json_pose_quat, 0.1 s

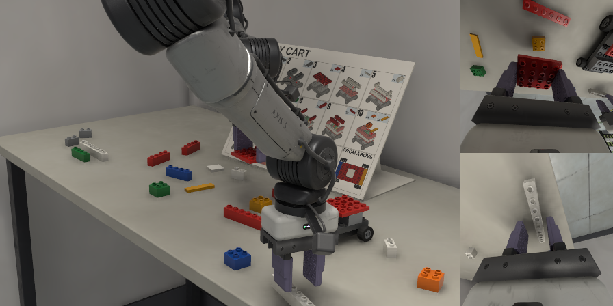R 307 -280 45, 0 0 -100, -82 -57 0, 36. L 179 55 123, 0 0 -100, 72 -70 -1, 63. Base. Camera 404 -1137 488, -21 93 -29, 97 22 0
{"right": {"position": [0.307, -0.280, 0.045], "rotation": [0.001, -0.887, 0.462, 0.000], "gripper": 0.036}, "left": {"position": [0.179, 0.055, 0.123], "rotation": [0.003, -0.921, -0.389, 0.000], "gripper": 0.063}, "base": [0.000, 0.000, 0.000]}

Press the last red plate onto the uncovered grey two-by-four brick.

{"left": {"position": [0.230, 0.009, 0.122], "rotation": [0.002, -0.922, -0.388, 0.000], "gripper": 0.053}}
